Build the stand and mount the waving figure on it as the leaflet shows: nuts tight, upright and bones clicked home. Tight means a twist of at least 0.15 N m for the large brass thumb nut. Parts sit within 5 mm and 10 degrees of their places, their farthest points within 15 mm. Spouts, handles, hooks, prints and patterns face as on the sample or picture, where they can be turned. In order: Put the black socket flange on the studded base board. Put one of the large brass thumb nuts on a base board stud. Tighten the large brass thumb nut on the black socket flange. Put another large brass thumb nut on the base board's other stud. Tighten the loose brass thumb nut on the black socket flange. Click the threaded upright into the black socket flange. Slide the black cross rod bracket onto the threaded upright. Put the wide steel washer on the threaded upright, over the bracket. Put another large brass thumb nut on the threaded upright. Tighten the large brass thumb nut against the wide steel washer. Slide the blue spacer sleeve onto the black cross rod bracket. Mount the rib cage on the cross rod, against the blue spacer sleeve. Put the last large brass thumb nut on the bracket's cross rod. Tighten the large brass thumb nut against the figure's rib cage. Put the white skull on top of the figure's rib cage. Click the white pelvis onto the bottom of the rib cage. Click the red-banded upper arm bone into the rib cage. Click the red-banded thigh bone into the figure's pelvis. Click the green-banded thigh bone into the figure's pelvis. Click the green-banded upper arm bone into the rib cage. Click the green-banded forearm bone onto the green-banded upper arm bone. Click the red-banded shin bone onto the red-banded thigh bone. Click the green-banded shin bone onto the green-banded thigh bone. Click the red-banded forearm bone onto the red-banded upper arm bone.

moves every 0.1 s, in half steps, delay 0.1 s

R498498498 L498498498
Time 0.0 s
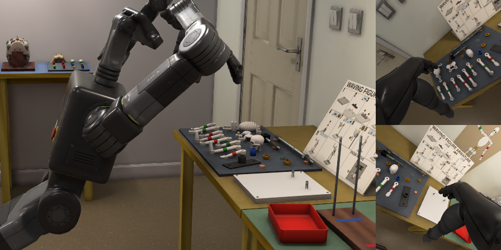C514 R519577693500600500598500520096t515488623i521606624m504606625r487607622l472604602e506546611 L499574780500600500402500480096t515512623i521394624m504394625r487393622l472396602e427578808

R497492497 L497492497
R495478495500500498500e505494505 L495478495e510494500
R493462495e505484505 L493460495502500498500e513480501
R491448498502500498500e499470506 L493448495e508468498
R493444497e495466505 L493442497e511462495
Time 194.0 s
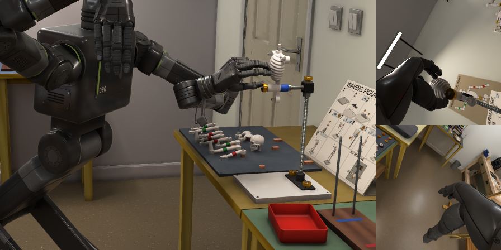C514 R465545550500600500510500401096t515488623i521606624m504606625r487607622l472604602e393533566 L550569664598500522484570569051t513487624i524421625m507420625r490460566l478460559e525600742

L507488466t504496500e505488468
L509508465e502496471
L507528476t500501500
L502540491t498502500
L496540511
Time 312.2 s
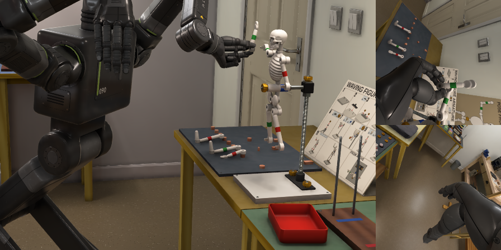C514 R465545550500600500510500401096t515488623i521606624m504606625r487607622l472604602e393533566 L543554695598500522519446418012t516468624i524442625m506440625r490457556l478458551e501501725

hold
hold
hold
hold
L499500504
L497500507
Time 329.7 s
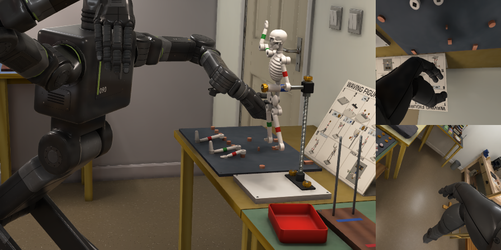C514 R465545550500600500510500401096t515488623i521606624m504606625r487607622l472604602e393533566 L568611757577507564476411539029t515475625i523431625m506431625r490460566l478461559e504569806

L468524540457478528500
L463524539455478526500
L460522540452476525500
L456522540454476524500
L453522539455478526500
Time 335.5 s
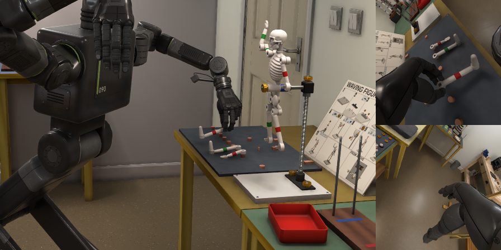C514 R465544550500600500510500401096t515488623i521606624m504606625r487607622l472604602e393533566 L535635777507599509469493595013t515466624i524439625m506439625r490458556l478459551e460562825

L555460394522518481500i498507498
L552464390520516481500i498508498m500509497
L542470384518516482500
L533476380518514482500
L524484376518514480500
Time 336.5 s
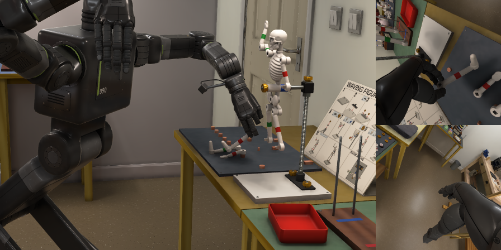C514 R465545550500600500510500401096t515488623i521606624m504606625r487607622l472604602e393533566 L550624716547581534486469594013t516466624i523439625m506439625r490457556l478458551e512567798

L481494377512512469500
L476492382511512465500
L473490387508512461500
L474488391505514458500t499484494i499508497
L484488397502514454500e531520372
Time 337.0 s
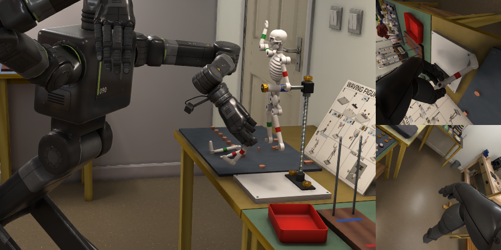C514 R465545550500600500510500401096t515488623i521606624m504606625r487607622l472604602e393533566 L545621685573559534485465593013t516466624i523439625m506439625r490457556l478458551e530573765

L493488401502514452500e520514379
L504490407499514451500e510514389
L514492413498512451500e502516405
L519496426498512453500e497516421
L519498438498512455500e494514436
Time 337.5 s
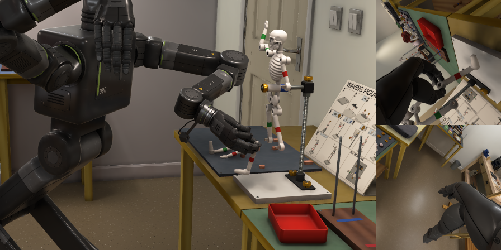C514 R465545550500600500510500401096t515488623i521606624m504606625r487607622l472604602e393533566 L547618661594522525482473594012t515466624i524439625m506439625r490457556l478458551e533577738

L518502453500510461500
L519500465499508469500
L523500483498504482500
L526498498498502490500
L518498506
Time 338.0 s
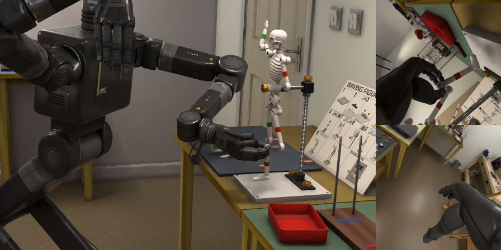C514 R465545550500600500510500401096t515488623i521606624m504606625r487607622l472604602e393533566 L553618653598500520481478596012t515466624i524439625m506439626r490457556l478458551e532580731

hold
L500498502
hold
hold
L501498504498502498500
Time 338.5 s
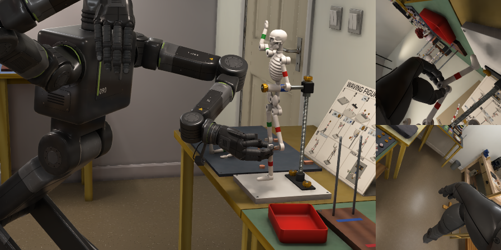C514 R465545550500600500510500401096t515488623i521606624m504606625r487607622l472604602e393533566 L554618653598499519481478596012t515466624i524439625m506439626r490457556l478458551e532580731

L506498507495504497500
L508498507
L510496506
L509496504498500500500
L509498504
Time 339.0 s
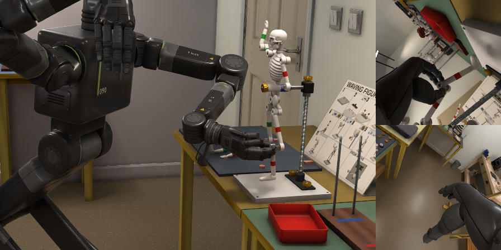C514 R465545550500600500510500401096t515488623i521606624m504606625r487607622l472604602e393533566 L556618654598499518483481597012t515466624i524439625m506439626r490457556l478458551e532579733

L509498504
L511498506
L498498502t502484495
hold
hold
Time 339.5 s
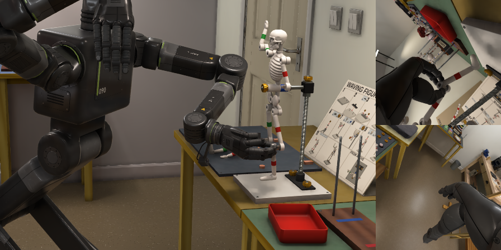C514 R465545550500600500510500401096t515488623i521606624m504606625r487607622l472604602e393533566 L556618653598499518483481597012t515467624i524439625m506439626r490457556l478458551e532580734

hold
hold
hold
L495498503
L490498502
L492498500
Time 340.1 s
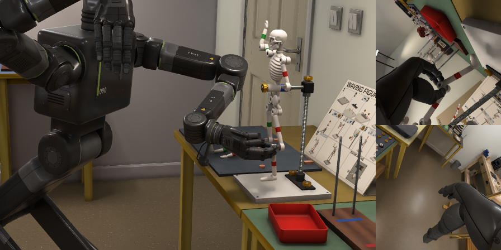C514 R465545550500600500510500401096t515488623i521606624m504606625r487607622l472604602e394533566 L556618654598499518482481597012t515467624i524439625m506439625r490457556l478458551e532580733

hold
hold
L498498502
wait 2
L497498505
hold
L497498505
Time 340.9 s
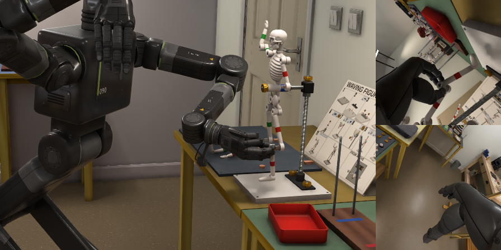C514 R465545550500600500510500401096t515488623i521606624m504606625r487607622l472604602e393533566 L555618653598499518483481597012t515467624i524439625m506439625r490457556l478458551e532580733

hold
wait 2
L501498504502500500500
L501496506
L503496505502502500500
L507498505
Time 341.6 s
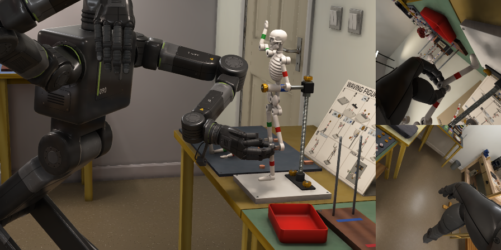C514 R465545550500600500510500401096t515488623i521606624m504606625r487607622l472604602e393533566 L555617654598499517483480596012t515467624i524439625m506439625r490457556l478458551e532580734

L509498504
L509498504
L507498505
L507498505
L505498505
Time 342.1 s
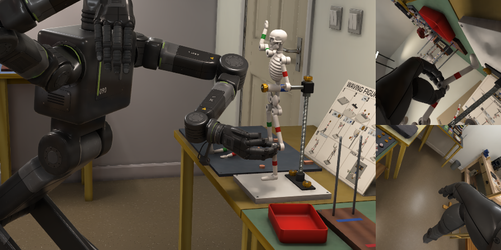C514 R465545550500600500510500401096t515488623i521606624m504606625r487607622l472604602e393533566 L557618654599499517483480596012t515467624i524439625m506439625r490457556l478458551e532579735

hold
hold
L500498502
L503498503502498500500t501479492i498511496m500511494
L509498504t501478492m500512494
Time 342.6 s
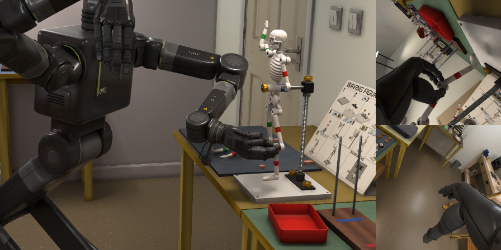C514 R465545550500600500510500401096t515488623i521606624m504606625r487607622l472604602e393533566 L558618655599498517483479596012t515466624i524439625m506439625r490457556l478458551e532579736

L513498505i498512496
L516498509
L521498510
L521498510
L518498508
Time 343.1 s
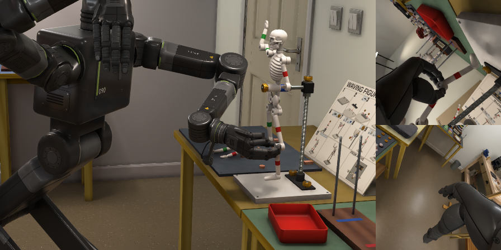C514 R464545550500600500510500401096t515488623i521606624m504606625r487607622l472604602e393533566 L559617655599498517484479596012t515466624i524440625m506440625r490457556l478458551e532579736

L518498508500498500500
hold
hold
L503498505
L493498504t501479493i498510497m500510496
L492498502e500496490
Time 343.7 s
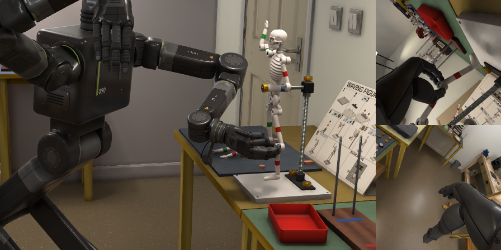C514 R465545550500600500510500401096t515488623i521606624m504606625r487607622l472604602e394533566 L559617655598499517483479596012t515466624i524439625m507439625r490457556l478458551e532579736

Lt501481493i498511496
L497498503
hold
Lt501478492i498512495m499513494
L500498498t502473489i497515494m498515493
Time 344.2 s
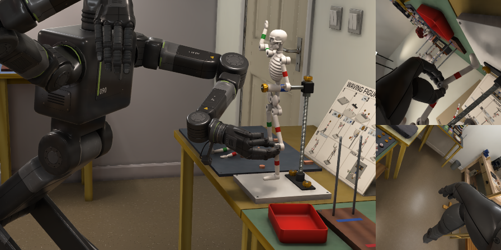C514 R465545550500600500510500401096t515488623i521606624m504606625r487607622l472604602e394533566 L559617655598498518482479596012t515466624i524439625m507439626r490457556l478458551e532578735

L501496496t502472488m498516492
L500494492t502475490i498513495m499514493
L502492489t503473488i498514494m500514493
L503492487t503471487i498515494
L503492487
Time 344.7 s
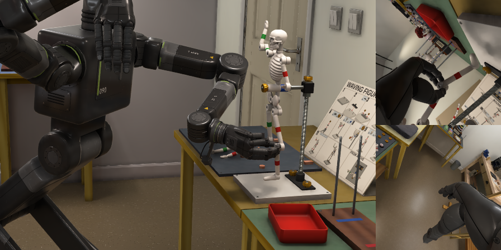C514 R465545550500600500510500401096t515488623i521606624m504606625r487607622l472604602e394534566 L559617654598499518482478596012t515468624i523441624m505442625r490457556l478458551e532578734

hold
L502490489i498512496m500510495
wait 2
L501490487t502463483i498513494m500512494
L503490485t503461481i497515493m500513493
L504488483m499513493
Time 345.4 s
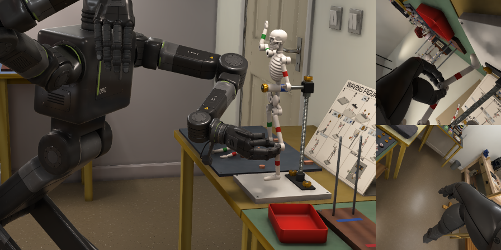C514 R465545550500600500510500401096t515488623i521606624m504606625r487607622l472604602e393534566 L559617653598499519481478596012t516469625i523442624m507443624r490457556l478458551e532579733

L504488481t504460480m498515492
Li498514494m498514492
hold
hold
hold
L502488483
